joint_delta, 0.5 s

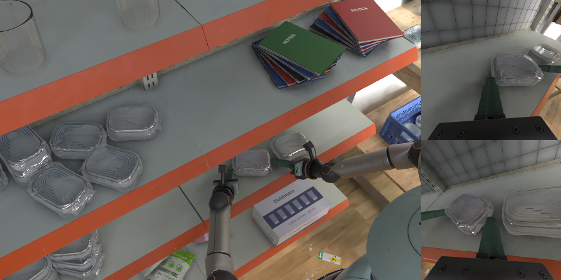R joints 70 47 -116 84 -30 -24 -31, 601 -239 662, 82 27 -51, 7 -93 -37, 0. L joints 47 -1 -54 43 -119 22 -12, 645 -76 666, 61 -61 -51, -58 -78 23, 0. Torso joints 220. Camera 19 411 1847, 52 -34 -78, -54 -84 0

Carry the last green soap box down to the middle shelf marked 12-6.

R539533485540526513477500 L503536503562475541544501
